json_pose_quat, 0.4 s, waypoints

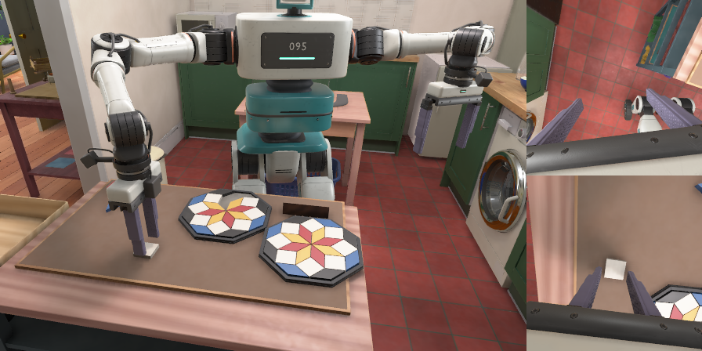R 534 -385 43, 0 0 -100, -96 29 0, 51. L 350 360 166, 0 0 -100, 20 -98 0, 128. Base. Camera 1180 -199 545, -88 9 -48, 10 100 1
{"right": {"position": [0.534, -0.385, 0.043], "rotation": [0.000, -0.594, 0.804, 0.002], "gripper": 0.051}, "left": {"position": [0.350, 0.360, 0.166], "rotation": [0.002, 0.995, 0.100, 0.000], "gripper": 0.128}, "base": [0.000, 0.000, 0.000]}

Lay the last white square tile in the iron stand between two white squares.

{"right": {"position": [0.533, -0.385, 0.024], "rotation": [0.001, -0.594, 0.805, 0.000]}}
